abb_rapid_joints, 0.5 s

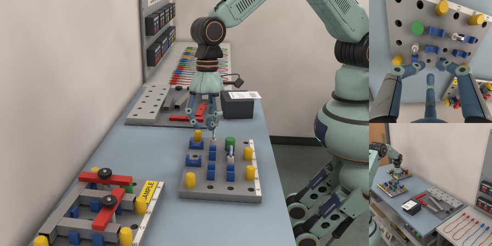R joints -32 34 83 4 53 -42, 468 340 971, -1 14 -99, 31 94 13, 26, tips 0 -21 147, 18 10 146, -18 10 147. Torso joints 277. Base. Camera 425 1221 1370, 11 -91 -41, -99 -12 0
MoveAbsJ [-32.4,34.2,82.9,3.9,52.6,-42.1], vmax, fine, tool0;
g_MoveTo 25.6;
Set_thumb [0.0,-20.8,146.6];
Set_index [18.1,10.3,146.3];
Set_middle [-17.9,10.4,146.8];
Set_torso [276.6];
Set_base [0.0,0.0,0.0];

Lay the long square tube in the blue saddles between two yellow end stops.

MoveAbsJ [-20.7,29.2,88.8,3.9,52.6,-32.1], vmax, fine, tool0;
g_MoveTo 26.0;
Set_thumb [0.0,-20.3,146.6];
Set_index [18.3,10.3,146.3];
Set_middle [-18.1,10.4,147.1];
Set_base [0.0,-0.1,0.0];
